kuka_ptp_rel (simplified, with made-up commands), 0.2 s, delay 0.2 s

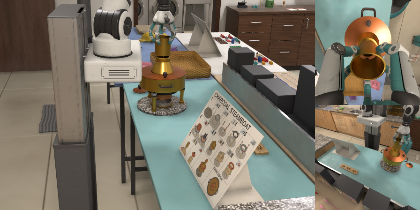R joints -67 33 93 0 54 -65, 288 531 361, 1 0 -100, -67 75 -1, 75, tips 0 -45 146, 44 -14 146, 27 38 146, -26 37 146, -42 -13 146. Torso joints 860. Base. Camera 136 -1436 847, 6 92 -39, 100 -6 2

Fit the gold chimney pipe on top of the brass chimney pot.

PTP_REL {A1 0.02, A2 0.96, A3 0.01, A4 0.04, A5 -0.40, A6 -0.04}
GRIP(60.0)
